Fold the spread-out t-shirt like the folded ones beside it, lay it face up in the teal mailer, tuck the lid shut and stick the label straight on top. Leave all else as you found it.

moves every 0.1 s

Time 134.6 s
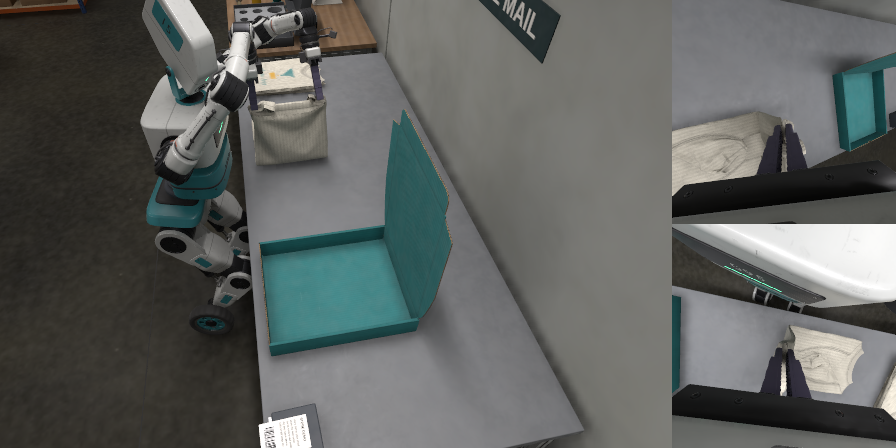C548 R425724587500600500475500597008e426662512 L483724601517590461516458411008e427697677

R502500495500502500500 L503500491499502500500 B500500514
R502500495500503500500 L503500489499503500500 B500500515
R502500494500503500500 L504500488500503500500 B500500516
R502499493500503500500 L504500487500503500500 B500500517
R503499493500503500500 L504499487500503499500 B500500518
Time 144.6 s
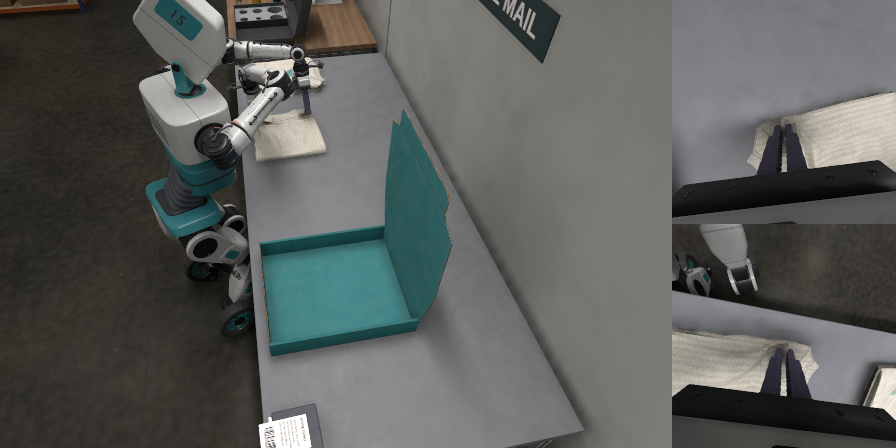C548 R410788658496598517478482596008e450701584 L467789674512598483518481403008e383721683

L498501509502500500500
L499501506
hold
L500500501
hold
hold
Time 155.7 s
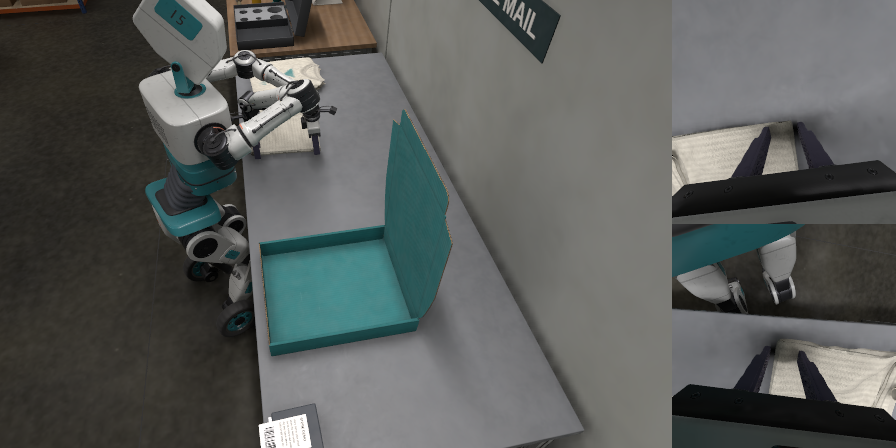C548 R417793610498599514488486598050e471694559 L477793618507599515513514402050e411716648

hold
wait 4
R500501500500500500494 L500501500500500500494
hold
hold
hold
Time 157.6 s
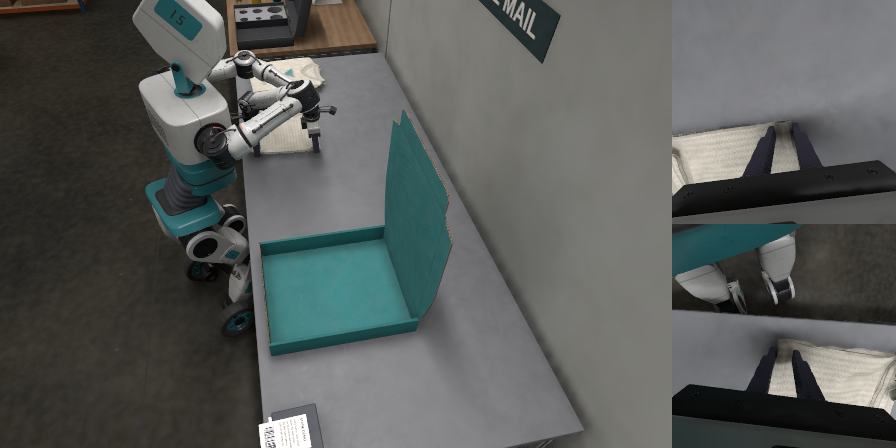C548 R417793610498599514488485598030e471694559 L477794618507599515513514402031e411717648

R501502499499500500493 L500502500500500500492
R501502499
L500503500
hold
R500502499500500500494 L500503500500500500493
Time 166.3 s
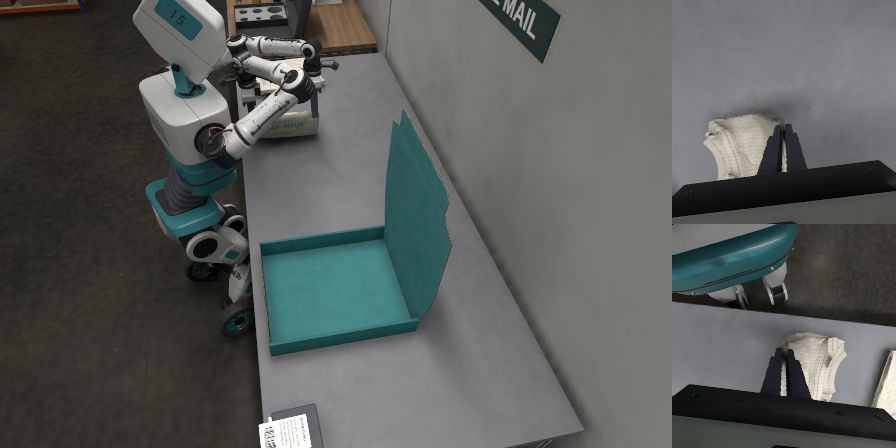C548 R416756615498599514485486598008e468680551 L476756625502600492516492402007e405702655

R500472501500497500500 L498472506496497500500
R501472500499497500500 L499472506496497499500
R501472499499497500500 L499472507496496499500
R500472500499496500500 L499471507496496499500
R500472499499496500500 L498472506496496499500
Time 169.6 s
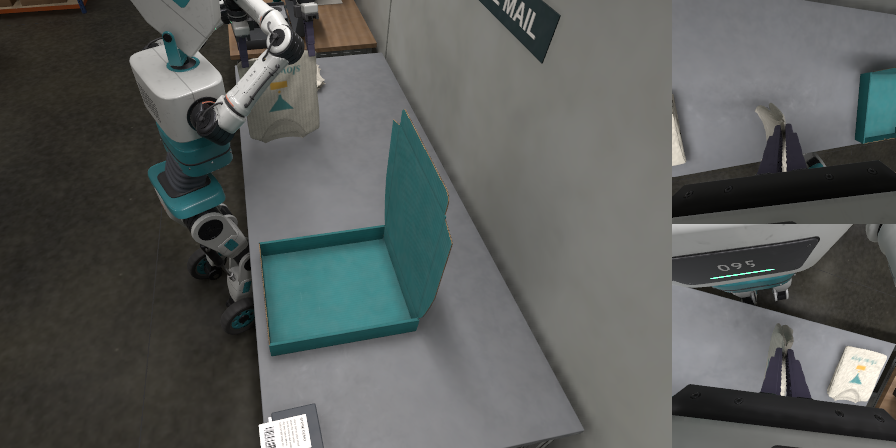C548 R417698614497599510470489595008e462647548 L475698632507597477529476407007e402665651

hold
hold
hold
L500499500
hold
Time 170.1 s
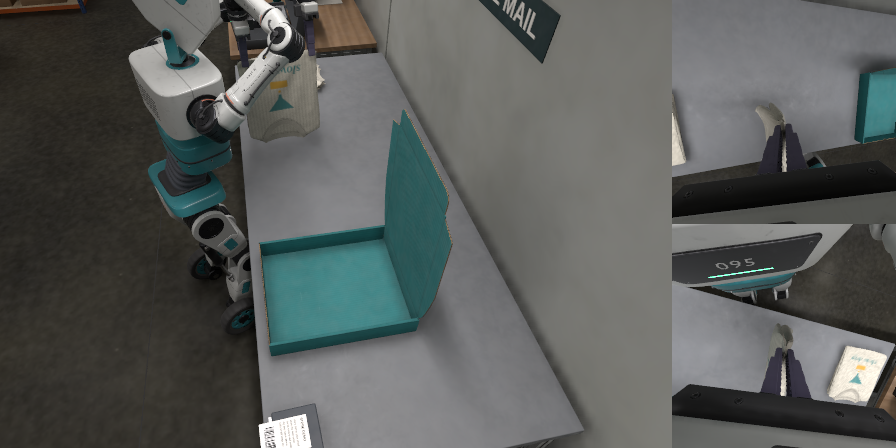C548 R417698614497599510470489595008e462646548 L475698632507597477529476407007e402663652

hold
hold
hold
hold
hold
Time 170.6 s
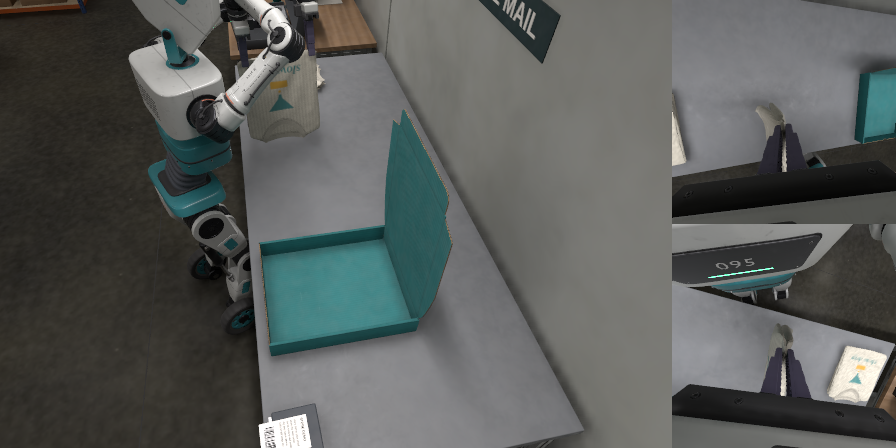C548 R417698614497599510470489595008e462646548 L475698633507597477529476407007e402663652

hold
hold
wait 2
R501498497499498500500 L499498502500498500500
R502495495498495499500 L498496504500495500500
R503493492498492499500 L497493507500492499500
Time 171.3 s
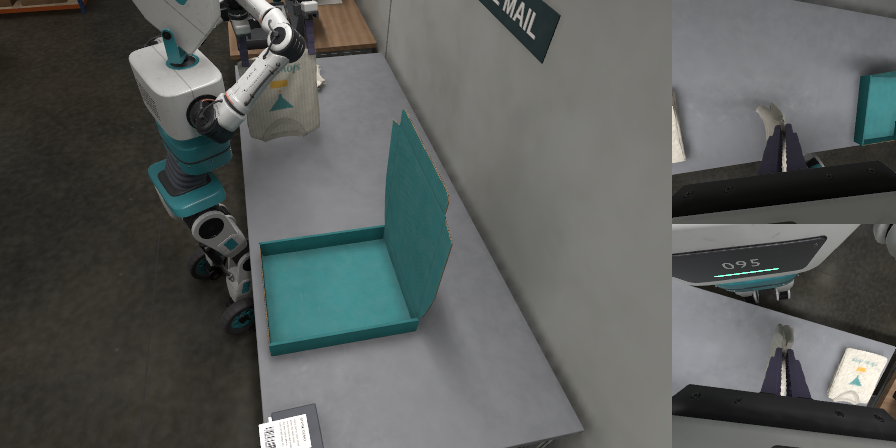C548 R418697613497600509467491594008e462646548 L475697633508597477532476408007e401663653

R504492490498490498500 L496492510499490499500
R506490488497489498500 L495490511499488499500
R507489487496487498500 L494489512499487500500
R508490487496486498500 L493489512499486500500
R508490487496486497500e497495496 L492490512499486499500
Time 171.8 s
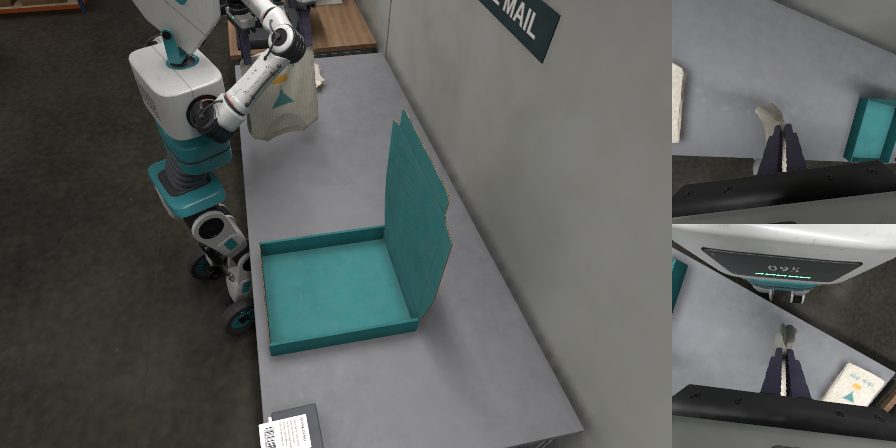C548 R421692607499600503446497584007e463646546 L472692640514597478552474419007e395661660

R509491488495486497500e494490493 L492491511499486499500
R509491489495486497500e493489492 L492491510498486499500
R510491489496487496500e492488491 L492491510498487499500
R510492490497487495500e491488491 L491492510498487499500
R511492491497487495500e491489491 L491492510499487498500
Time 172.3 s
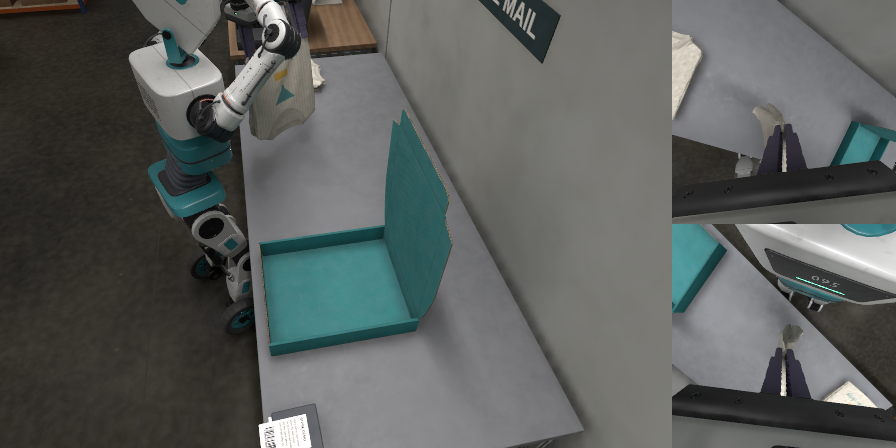C548 R426687601506600496426508567007e459640542 L467687645522596480571471436007e387659668

R512492491496487495500e491489491 L490492509499487498500
R513493491496487494500e491489491 L489493509498487498500
R513493492497487494500e491490490 L489493509498487498500
R513493494497487495500e491491490 L489493508498486498500
R514494494496487495500e491491491 L488494506499486498500
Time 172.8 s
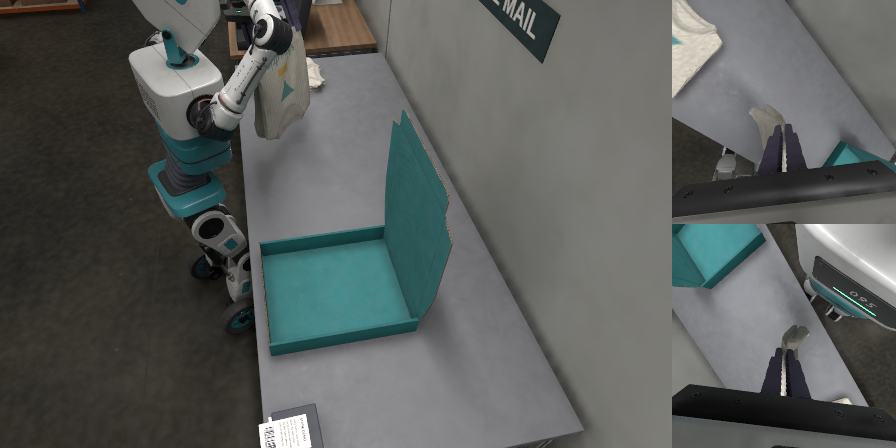C548 R433683596518598492413519546007e454635536 L461683650531594485583466457007e377658676

R514494495496486494500e491491491 L488494505499487498500
R514494496497486494500e491492491 L488494505498487497500
R514494497498487494500e492493489 L488494504498487496500
R514495498499488493500e496496490 L489495503499487496500
R514495498500487493500 L489495502500487496500
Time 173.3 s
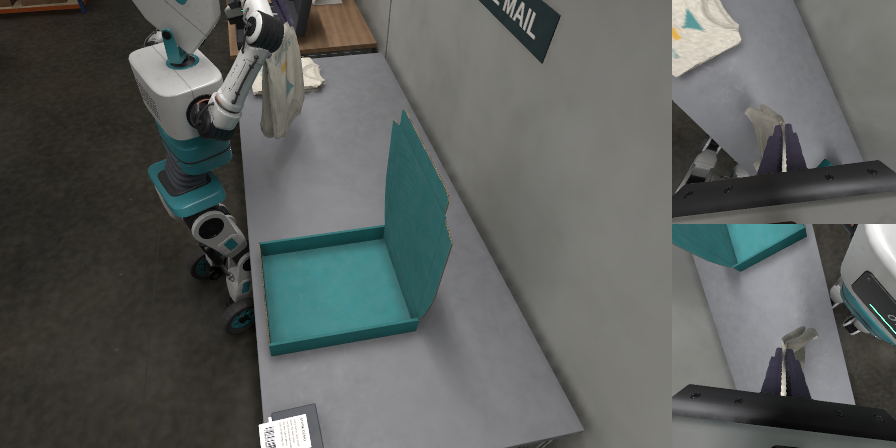C548 R441680594531595493408532522007e450631531 L455681653540591492589459480007e367657681

R514494499500487493500 L488494503500488495500e479495506
R515494499500487492500 L487494503500488495500
R515495500500487492500 L487495502499487495500
R515496501499487493500 L487496501499487495500
R515496502499487493500 L488496501500487495500
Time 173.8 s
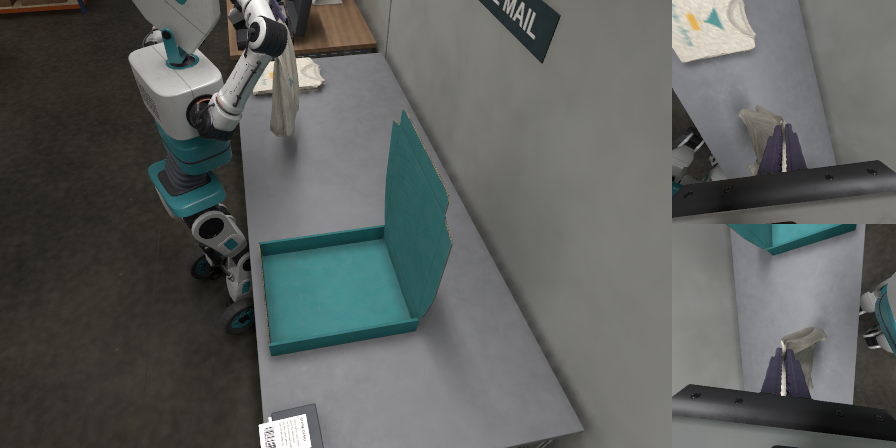C548 R449678594544590502410544498007e453632527 L448678654550587502587450502007e356655684

R515496502500488493500 L487496501500487495500
R515496502500488493500 L487496501500487495500
R514497504501487493500 L488497500500487495500
R514498505502487494500 L489498499501487495500
R515498506502487494500 L489498497501487496500
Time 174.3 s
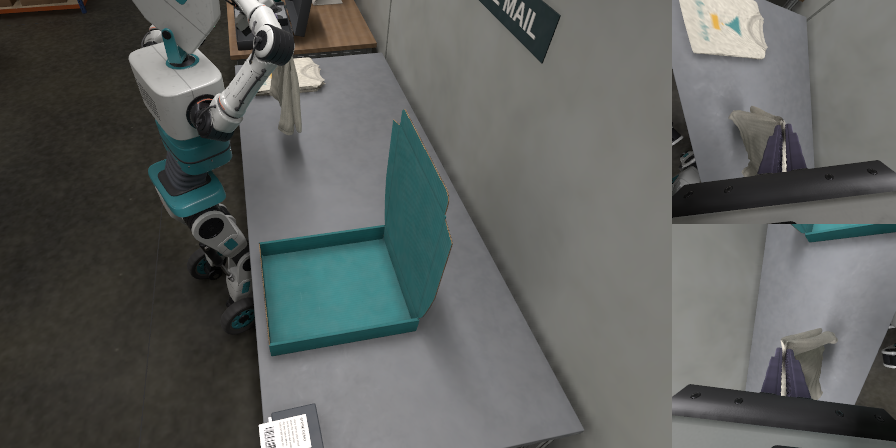C548 R457676596553583516420555478007e458635521 L441676654556581517578442522007e349653684

R515499506502486494500 L489498497502487496500
R515499507502486495500 L489499496502487496500e494487491
R515498507502487495500 L490499495502487496500
R513498506502488495500e508510485 L490498494501488497500
R511498506502490496500e506508486 L492499495501489497500
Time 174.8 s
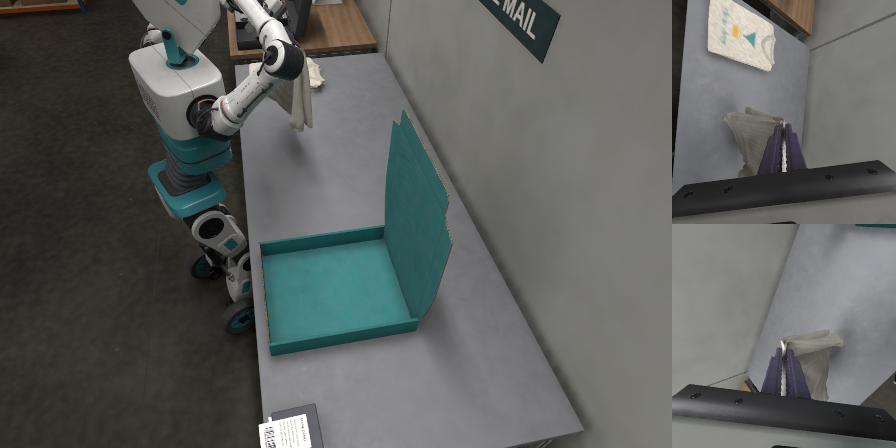C548 R466675599555577532434564461007e463641514 L435675652556576533566435538007e347647680

R509499505502493497500 L494499496501492498500
R506500503501495498500 L496499498501495499500
R503500502501497499500 L497500499500497499500
R501499501500499499500
L500500500500500500500
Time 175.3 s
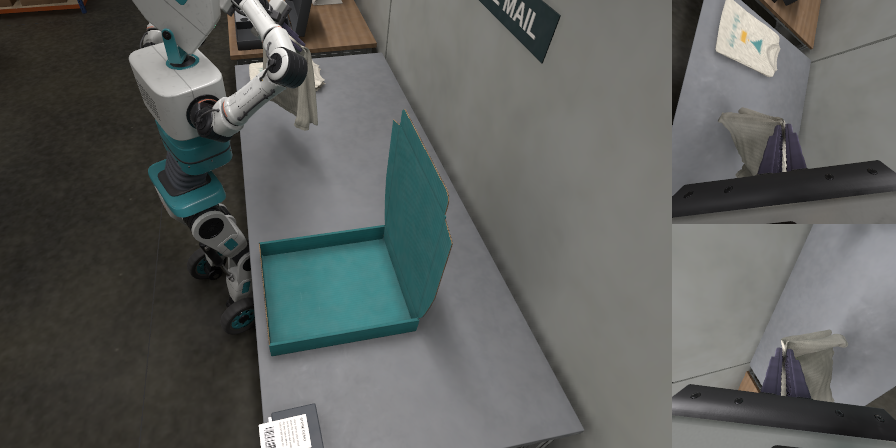C548 R469675601555574539440567457007e465644511 L433675650555574539560433543007e347644678

hold
hold
hold
hold
hold
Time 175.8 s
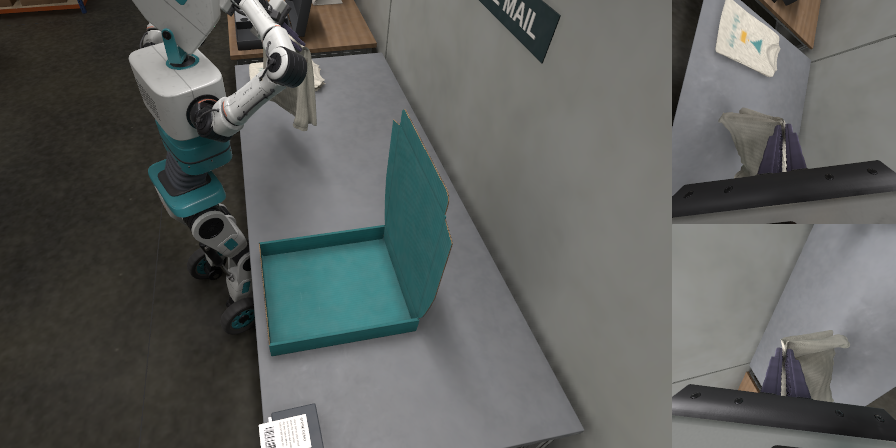C548 R468675601555574538440567457007e465644511 L433675651555574539561433543007e347644678

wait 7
B500500501
B498500506
B495500515
L499499500 B492500524
R498500500 L498499500 B490500533
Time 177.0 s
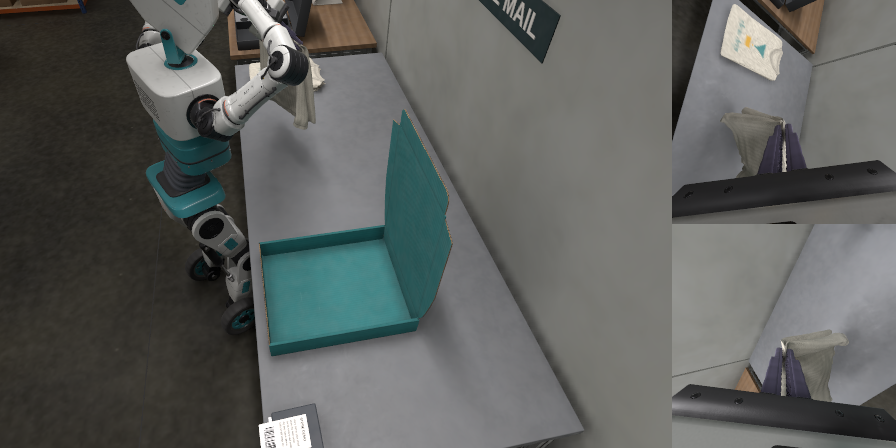C548 R465675604553574541441567454007e466644514 L428675652553574541559433545007e341644676

B487499541
B485499548
R499499500 L499499500 B483499555
B481499561
B479499566
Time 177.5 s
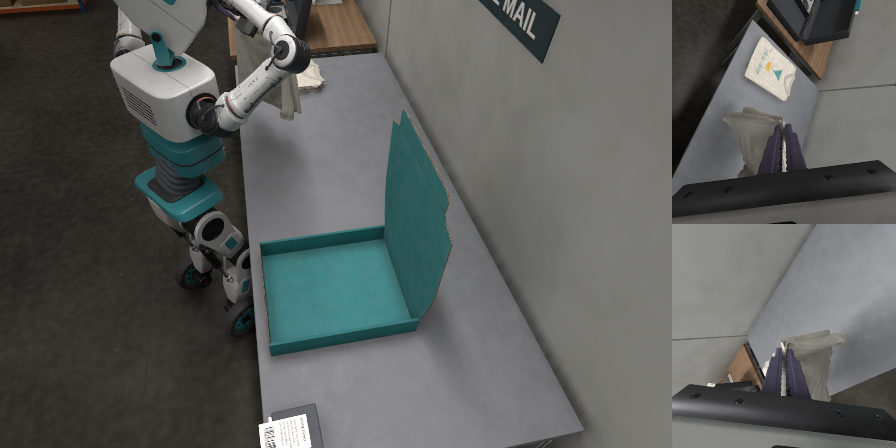C548 R449675618544574550451567444007e467644529 L403675658544574551549433556007e313644664

B478499571
B477498575
R500500500500499500500 L499500500 B476498578
B475498579
L500500499500499500500 B475498580
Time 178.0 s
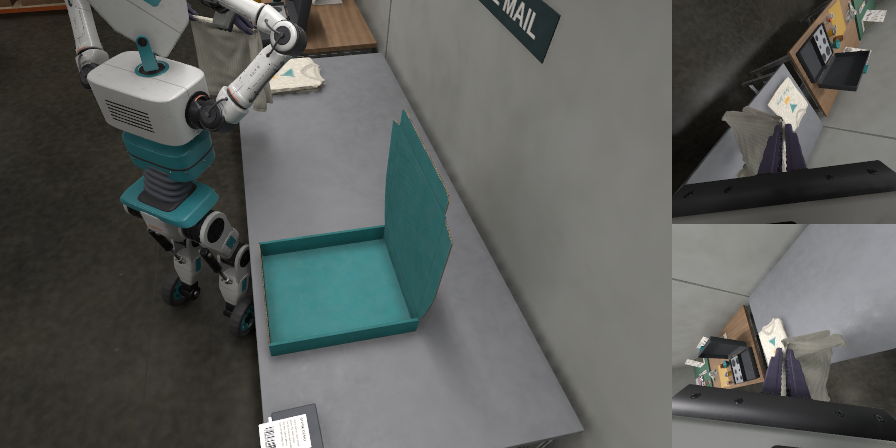C548 R420675631528575561470567432007e463644552 L364675656528574561531433568007e276645636

R500499500501500500500 B475498580
L500499500 B475499578
B476499576
R500500499 B478498573
B479498569
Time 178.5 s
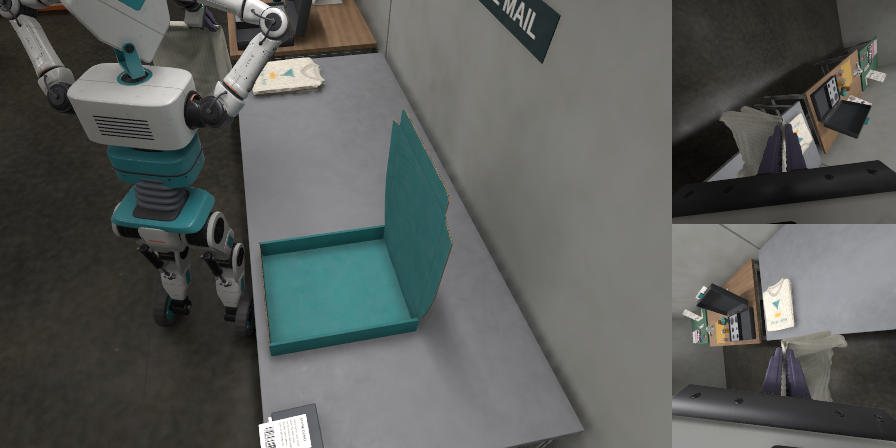C548 R387675636508574567491567426007e453644572 L327675643508574567509433574007e249644598

L502500500 B480499564
B482499558
B484499552
B486500545
B488500537
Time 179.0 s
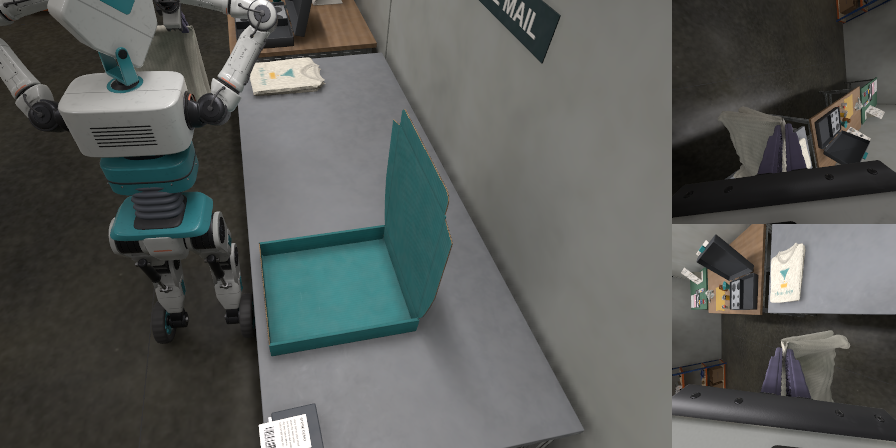C548 R364675633494574567507567426007e441644585 L304675627493574567493433574007e238644566

B491500529
R501500500 B494500520
L501500501 B497500511
L501500501500500500500 B497500504
R501500500 L501500501 B493500500
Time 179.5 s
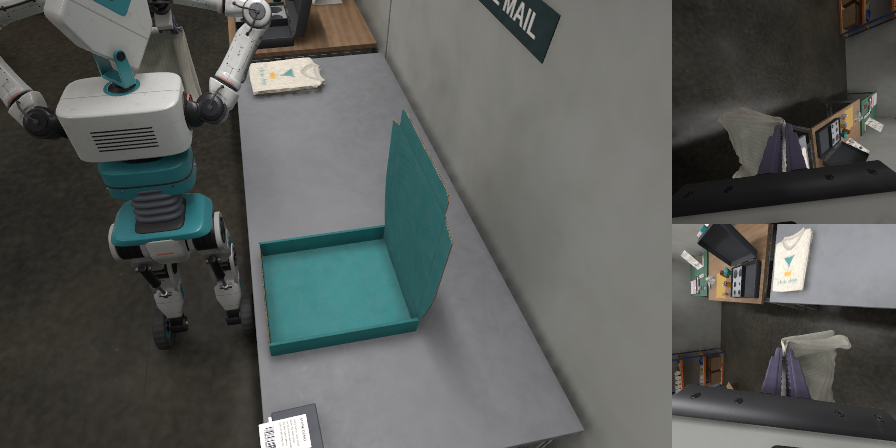C548 R357675631489574566512567427007e437644588 L298675621489574566488433573007e235644556

B484500499
B474500500
B465500501
B457500500
B450500500
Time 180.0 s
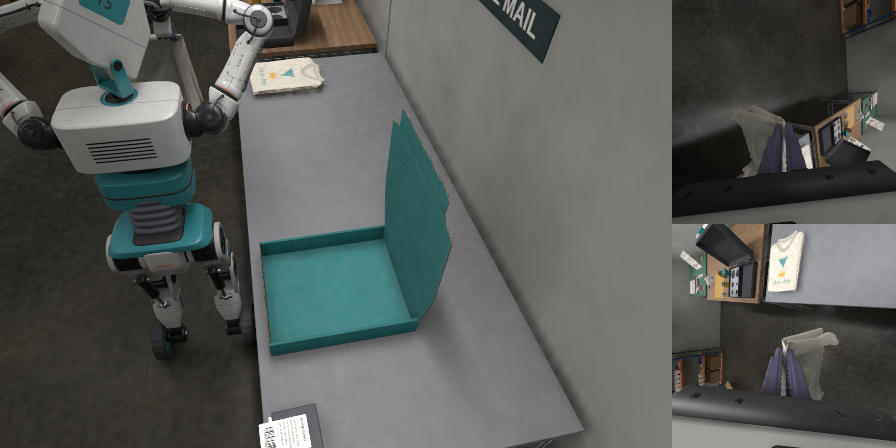C548 R360675616489574566512567427007e440644573 L300675606489574566488433573007e238644541

B444500500
B439500500
B436500500
B434500500
B433500500
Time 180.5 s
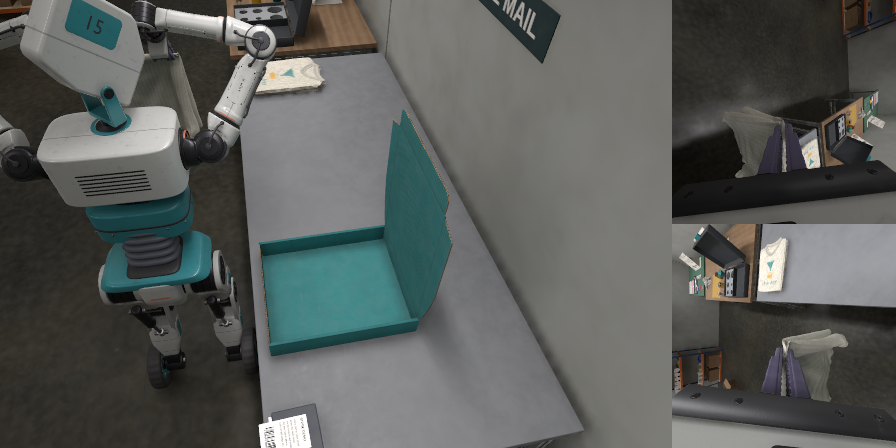C548 R366675582489574566512567427007e446644539 L306675572489574566488433573007e244644507

B433500500
B435500500
L500500500 B439500500
R500500501 B443500500
B449500500
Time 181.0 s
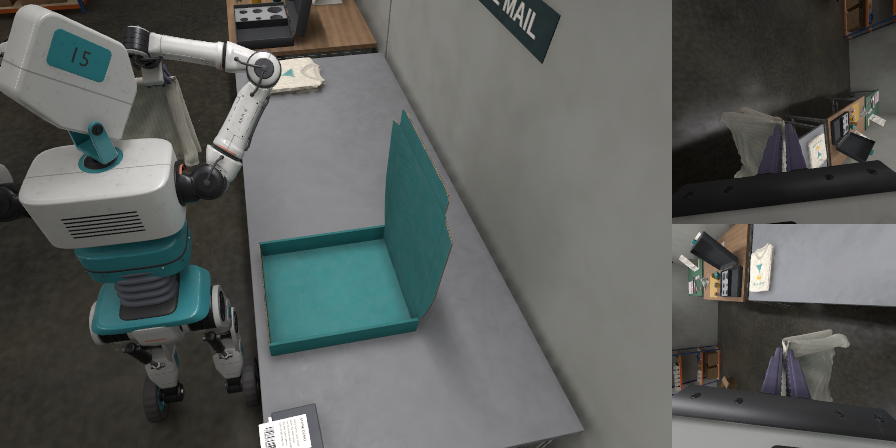C548 R371675547489574566512567427007e451644504 L312675537489574566488433573007e249644472

B455500500
B463500500
B471500500
B481500500
B490500500
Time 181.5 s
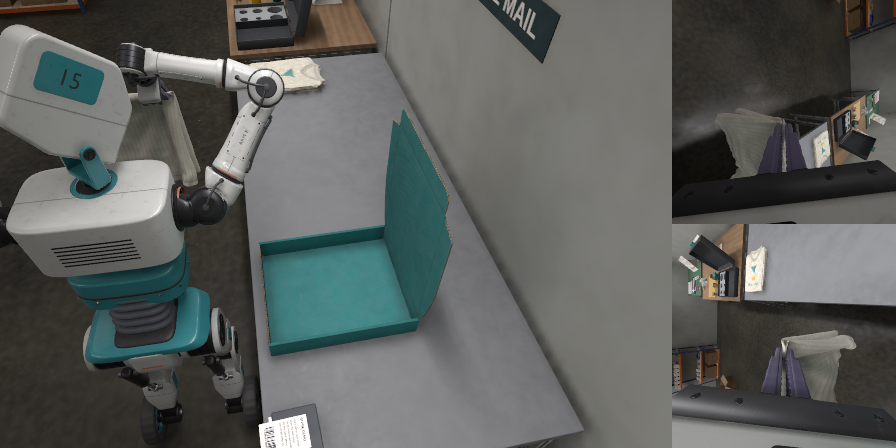C548 R375675528489574567512567427007e454644486 L315675518489574566488433573007e252644454

B497500498
B500500494
B501500487
B500500480
B499500473
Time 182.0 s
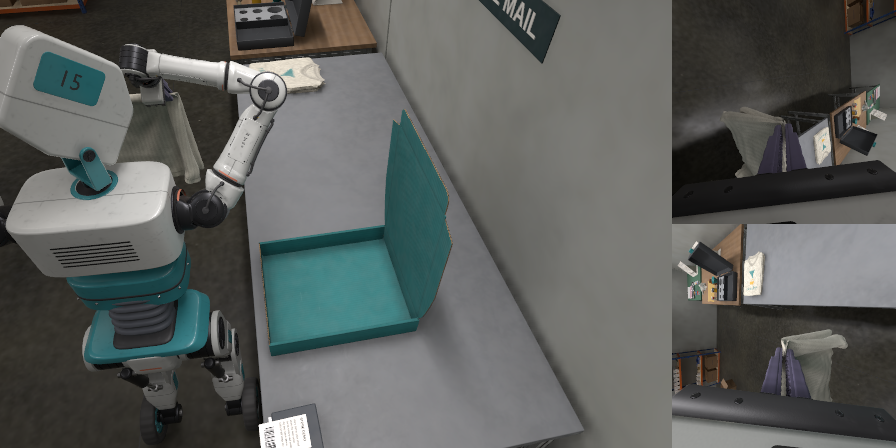C548 R379675527492574567509567427007e457644482 L318675520491574566491433574007e254644457

L501500500 B499500467
R501500500500501500500 B500500460
R501500500 B500500454
L501500500500501500500 B500500449
R501499499 B500500444
